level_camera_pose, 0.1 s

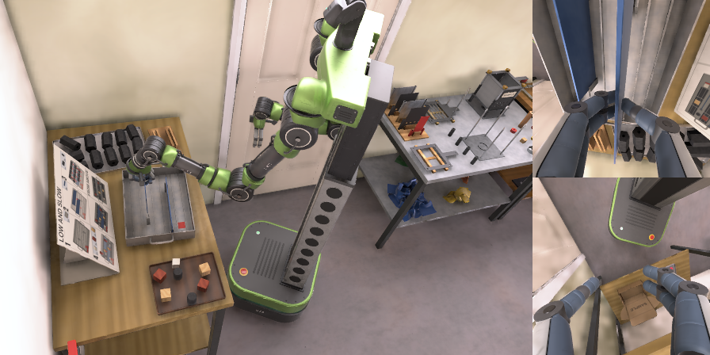R 178 1431 1452, 2 98 -18, 6 -18 -98, 60, tips 0 -39 145, 12 38 147, -12 38 147. L -280 1352 1071, 7 97 22, -97 12 -22, 0, tips 0 6 144, 12 -8 146, -12 -7 146. Base. Camera 1484, 12 76 64, 99 -16 0
R544858613502598482506482402060t500500500i500500500m500500500 L430838518507597522403512478000t500500500i500500500m500500500 B500500500

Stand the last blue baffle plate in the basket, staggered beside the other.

R544858613502598483506482402060i500501500m500501500 L430841518507597522403511478000t500474484i500523487m500523487
